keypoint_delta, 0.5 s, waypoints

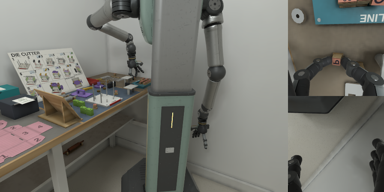R 445 774 1166, 5 100 1, -21 0 98, 126, tips 0 -75 145, 23 74 147, 0 74 147, -23 74 147. L -75 355 1467, 10 99 14, -57 17 -80, 14, tips 0 18 145, 23 -100 132, 0 -14 147, -23 -98 133. Base. Camera 1207, 1 34 94, 100 -2 0

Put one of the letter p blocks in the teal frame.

R500500500500500500500500500t500500500i500500500m500500500r500500500 L503459490510497510499501484t500495498i500506504m500508497r500503502 B500500500
